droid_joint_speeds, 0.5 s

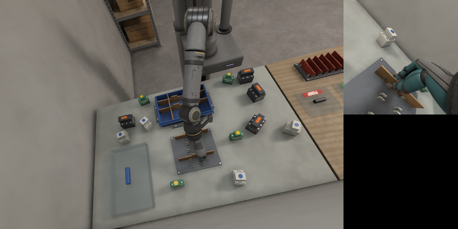R joints 21 47 -2 83 43 21 -57, 605 -169 50, -1 0 -100, 100 -1 -1, 3, tips 13 31 104, 18 47 105, 4 45 105. Torso joints 535. Base. Camera 781 -211 773, -48 -5 -87, 19 97 -17

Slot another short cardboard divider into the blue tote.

[0.00, 0.00, 0.01, 0.00, 0.00, 0.00, -0.01, 1.00, 0.002, 0.010, -0.003, -0.002, -0.005, -0.001, 0.000, -0.003, -0.001, 0.000, 0.000, 0.000, 0.000]
